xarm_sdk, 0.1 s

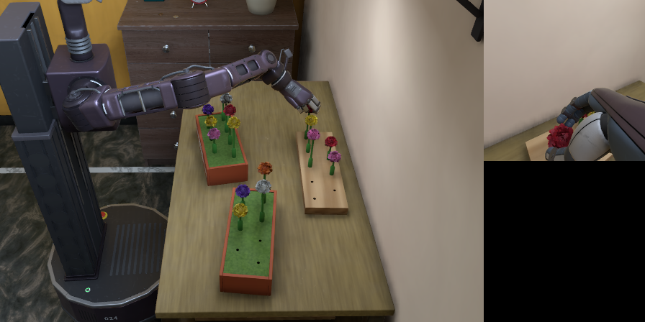R 710 -77 154, 46 33 -82, 57 -82 -1, 32, tips 13 18 104, 20 61 105, 5 62 105, -8 34 53, -18 33 48. Base. Camera 402 -1257 965, 6 76 -65, 100 -8 0
arm.set_servo_cartesian([709.6, -77.5, 154.3, -179.6, -34.6, 34.5])
arm.set_gripper_position(334)
arm.move_thumb(12.9, 17.6, 104.5)
arm.move_index(19.9, 61.2, 105.0)
arm.move_middle(5.2, 62.4, 105.3)
arm.move_ring(-7.9, 33.9, 53.5)
arm.move_little(-18.1, 32.8, 48.3)
base.move(0.0, 0.0, 0.0)

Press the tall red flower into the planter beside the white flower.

arm.set_servo_cartesian([709.7, -77.4, 160.5, -179.6, -34.6, 34.5])
arm.set_gripper_position(162)
arm.move_thumb(12.9, 21.4, 103.5)
arm.move_index(19.9, 59.7, 105.0)
arm.move_middle(5.3, 58.5, 104.2)
arm.move_ring(-8.9, 33.9, 51.5)
arm.move_little(-18.1, 33.8, 46.3)
base.move(-0.1, -0.2, 0.0)
